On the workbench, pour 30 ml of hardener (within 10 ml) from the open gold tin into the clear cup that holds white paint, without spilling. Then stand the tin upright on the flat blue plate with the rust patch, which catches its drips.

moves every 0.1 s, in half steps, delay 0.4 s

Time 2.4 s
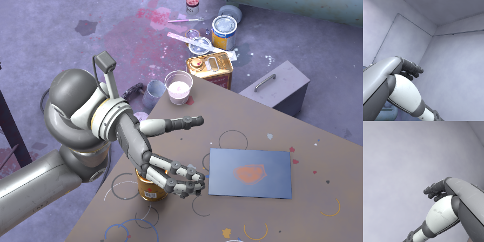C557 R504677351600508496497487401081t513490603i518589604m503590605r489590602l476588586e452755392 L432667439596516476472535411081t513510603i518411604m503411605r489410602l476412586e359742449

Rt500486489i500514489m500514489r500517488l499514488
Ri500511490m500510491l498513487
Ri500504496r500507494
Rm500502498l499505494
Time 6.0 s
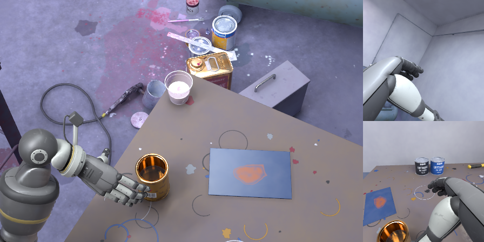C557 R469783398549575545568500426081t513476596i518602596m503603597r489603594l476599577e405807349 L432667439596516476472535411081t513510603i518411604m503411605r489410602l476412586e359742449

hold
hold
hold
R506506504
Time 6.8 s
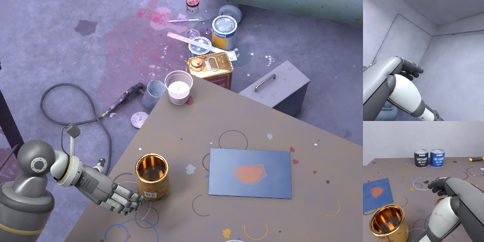C557 R467792399548576545568501427081t513476596i518602596m503603597r489603594l476599577e401808340 L432667439596516476472535411081t513510603i518411604m503411605r489410602l476412586e359742449

R534558533522500476500e554494448
R533560531522498478500e558490458
R531556530518498479500e545492477
R527546525514500485500e524496496
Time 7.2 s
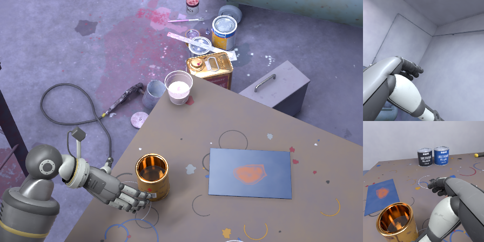C557 R471799403554568550568500426081t513476596i518602596m503603597r489603594l476599577e402808336 L432667439596516476472535411081t513510603i518411604m503411605r489410602l476412586e359742449

R521536520508500493500t500502501i500497502m500497502r500498501l500498502
R515526514503500497500t500505503i500495503m500494503r500495503l500496503
R509518510i500497502m500497502r500495503
Rt500508504i500496502m500497501
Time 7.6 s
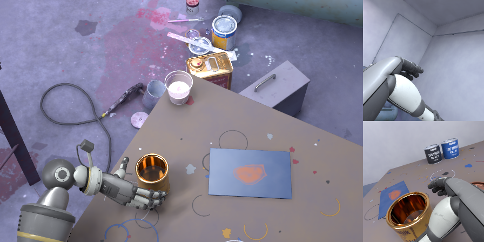C557 R479811410563550559568499427081t513476596i518602596m503603597r489603594l476599577e413806328 L432667439596516476472535411081t513510603i518411604m503411605r489410602l476412586e359742449

R501502502t500498499i500499501r500501500
Rt501500500i500498502m500497502r500498502l500499502
Rt500501501i500496503m500496503r500496503l500495504
Rt500504502i500493504m500496503r500495503l501495504
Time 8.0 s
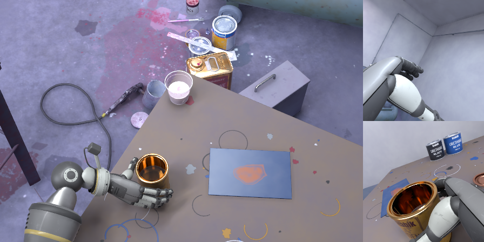C557 R482816413565547560568500427081t512480599i518598599m503599600r490598597l476595580e415806330 L432667439596516476472535411081t513510603i518411604m503411605r489410602l476412586e359742449

Ri500491504m500495503r500494503l501495503
Rt500505503i500493503m500494503r500495503l500496503
Rt500506503i500495502m500494502r500495502
Rt500506503i500501500m500494501r500495501l500498502
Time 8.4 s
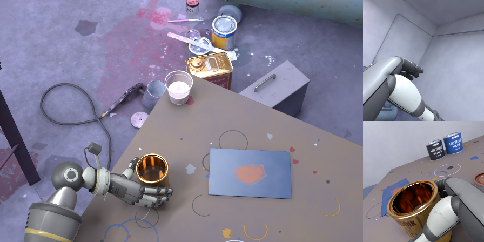C557 R482817413565547560568500427081t513482600i517595602m503595602r490596599l476592583e415806330 L432667439596516476472535411081t513510603i518411604m503411605r489410602l476412586e359742449

Rt500507502m500495500r500495500l500497502
Rm500496499r500496500
Rt500504501m500496500r500496500
Rm500495500r500495500l500497502
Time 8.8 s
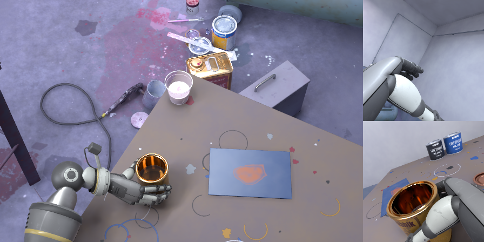C557 R482816413565547560568500427081t512488603i517587605m503588606r490589602l476588586e415806330 L432667439596516476472535411081t513510603i518411604m503411605r489410602l476412586e359742449

Rm500495500l501496502
Rm500495500r500496500
Rt500502500i500499500m500499500l500497501
Rt500520502i500490502m500496500l500498501
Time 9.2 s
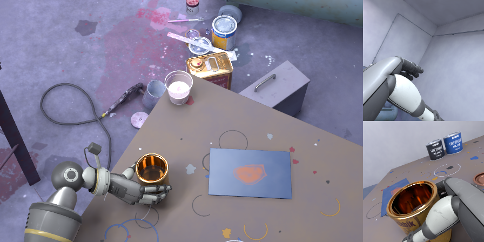C557 R482816413565547560568500427079t513493604i517588605m503583605r490583602l476585587e415806330 L432667439596516476472535411081t513510603i518411604m503411605r489410602l476412586e359742449

Rt501538500i500482504m500491500
R500498500t502548495i500478503m500487499
R500492500
R500484500m500486499r500494500
